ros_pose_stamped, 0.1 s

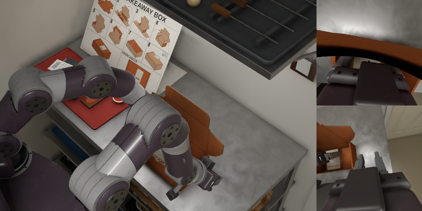R 468 -199 160, 61 0 -79, 0 -100 0, 33. L 531 30 31, 30 0 -96, 0 -100 0, 84. Base. Camera -165 -621 1311, 46 47 -75, 71 -71 0
right_pose: {position: {x: 0.4678, y: -0.1991, z: 0.1595}, orientation: {x: 0.946, y: -0.002, z: 0.324, w: 0.000}}
right_gripper: {position: 0.0328}
left_pose: {position: {x: 0.5309, y: 0.0295, z: 0.0312}, orientation: {x: 0.989, y: 0.001, z: 0.150, w: 0.002}}
left_gripper: {position: 0.0840}
base: {forward: 0.0000, left: 0.0000, turn_left: 0.000}

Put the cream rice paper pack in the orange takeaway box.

right_pose: {position: {x: 0.4678, y: -0.1991, z: 0.1594}, orientation: {x: 0.946, y: -0.002, z: 0.324, w: 0.000}}
left_pose: {position: {x: 0.5352, y: 0.0296, z: 0.0272}, orientation: {x: 0.989, y: 0.001, z: 0.150, w: 0.003}}
left_gripper: {position: 0.0813}
base: {forward: 0.0000, left: -0.0001, turn_left: 0.000}
